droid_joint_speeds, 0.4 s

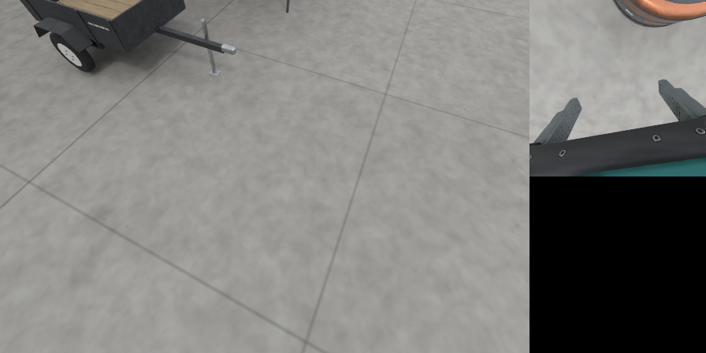R joints 133 -2 123 0 59 -46, -298 -378 765, 0 0 -100, 100 5 0, 110. Base. Camera 939 721 1798, 42 23 -88, 49 -87 0

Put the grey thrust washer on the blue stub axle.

[0.00, 0.00, 0.00, 0.00, 0.00, 0.00, 0.00, -0.301, -0.112, -0.003]
